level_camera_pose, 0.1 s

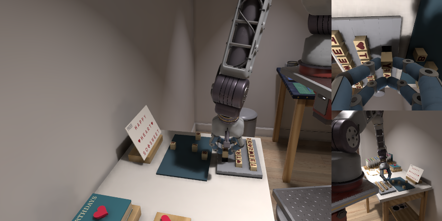R 175 429 662, 9 92 39, -97 -1 23, 13, tips 18 -14 146, 18 15 146, -18 6 144, -18 -6 144. Base. Camera 491, -2 40 92, 100 6 0
R544607416509592539403499523013t500500500i500500500m500500500r500500500 B500500500

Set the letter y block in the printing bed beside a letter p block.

R544610416508592539403499523000t500510496i500486495m500494497r500506497
